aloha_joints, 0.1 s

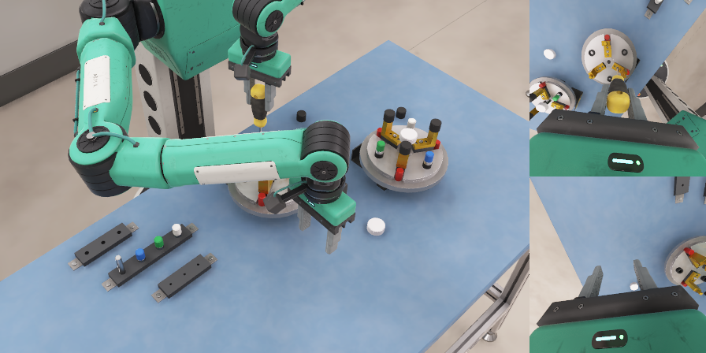R joints 91 35 -77 77 -92 103 -48, 696 -241 223, 0 0 -100, -100 0 0, 56. L joints 129 0 -104 100 -52 73 19, 409 -126 273, -1 1 -100, -94 -34 1, 31. Torso joints 625. Base. Camera 1135 -741 1116, -50 43 -75, 66 75 0
[2.249, -0.001, -1.816, 1.748, -0.908, 1.276, 0.332, 0.29, 1.595, 0.614, -1.343, 1.345, -1.611, 1.805, -0.841, 0.51, 0.625, 0.000, 0.000, 0.000]

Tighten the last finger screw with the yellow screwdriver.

[2.341, -0.023, -1.899, 1.750, -0.811, 1.203, 0.767, 0.00, 1.597, 0.613, -1.342, 1.344, -1.610, 1.807, -0.841, 0.51, 0.623, 0.000, 0.000, 0.000]
